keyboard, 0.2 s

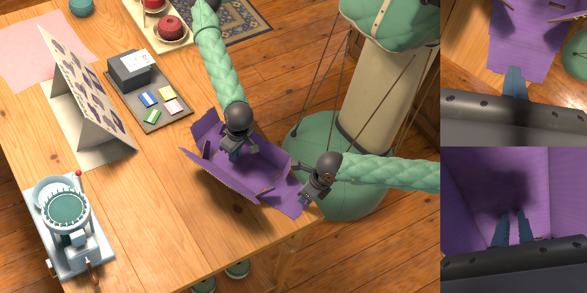R 152 1626 1131, 2 100 -1, -64 0 -77, 16. L 359 1600 960, -22 97 5, 61 9 79, 0. Base. Camera 1641, 5 81 58, 100 -6 0

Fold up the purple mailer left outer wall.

L> d24 f8 s15 k2 e1 l9
